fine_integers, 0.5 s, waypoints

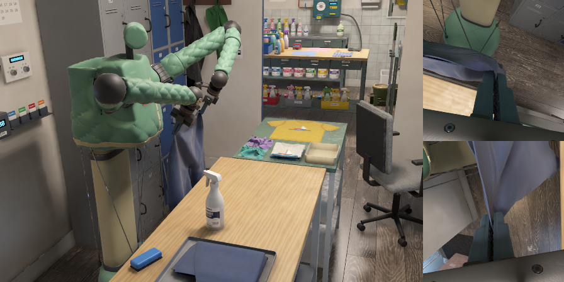R 390 -208 1176, -50 4 -87, 87 -1 -50, 3. L 395 138 1176, -50 1 -87, -10 99 7, 4. Base. Camera 1237 -2026 1861, -32 88 -35, 94 33 -3
38957,-20816,117576,-19359,-18970,4763,301,39494,13825,117621,1561,-26157,-514,351,0,0,0

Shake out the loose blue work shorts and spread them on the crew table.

39013,-20839,117593,-19342,-18957,4786,0,39547,13821,117639,1574,-26139,-522,0,-3,9,1
